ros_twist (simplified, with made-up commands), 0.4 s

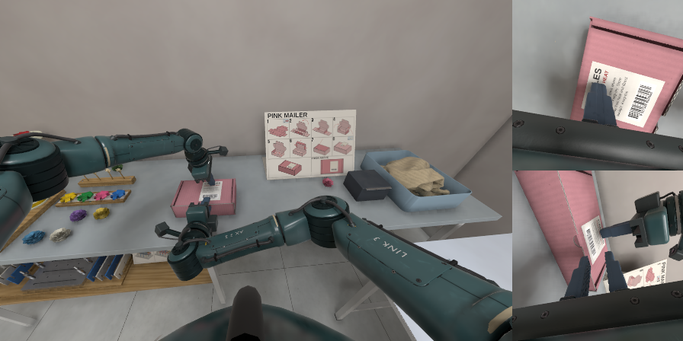R 489 140 97, 96 3 -29, 29 1 96, 23. L 617 148 81, 21 -13 -97, -98 -5 -21, 0. Base. Camera 116 -2 522, 79 -3 -61, -4 -100 0

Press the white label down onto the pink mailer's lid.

right_twist: {linear: {x: -0.009, y: -0.190, z: 0.125}, angular: {x: -0.05, y: 0.65, z: -0.01}}
right_gripper: {position: 0.055}
left_twist: {linear: {x: -0.076, y: -0.001, z: 0.000}, angular: {x: 0.00, y: 0.00, z: 0.00}}
left_gripper: {position: 0.000}
cmd_vel: {linear: {x: 0.000, y: 0.000}, angular: {z: 0.000}}
